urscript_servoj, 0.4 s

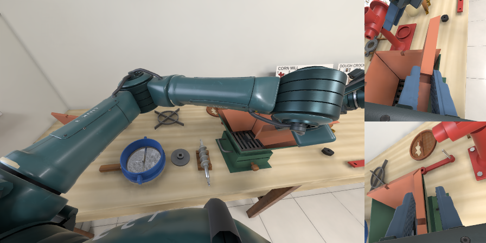R joints 82 63 -71 79 -65 58 -5, 607 -315 245, 52 59 -61, 38 -80 -45, 30. L joints 93 -4 -77 103 -132 78 28, 408 -213 295, 58 -55 -60, -81 -33 -49, 16. Torso joints 362. Base. Head 14 40. Camera 112 20 499, 74 18 -64, 24 -97 0
servoj([1.4228, 1.0964, -1.2359, 1.3801, -1.1328, 1.0095, -0.0896]) # right
rq_move(186) # right
servoj([1.6281, -0.0762, -1.3483, 1.7904, -2.3024, 1.3544, 0.4869]) # left
rq_move(218) # left
set_torso([0.362])
set_base([0.000, 0.000, 0.0000])
set_head([0.2418, 0.6994])

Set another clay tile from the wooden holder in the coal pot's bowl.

servoj([1.6037, -0.0676, -1.3762, 1.8016, -2.3363, 1.3341, 0.4920]) # left
rq_move(255) # left
set_base([0.000, 0.000, 0.0003])
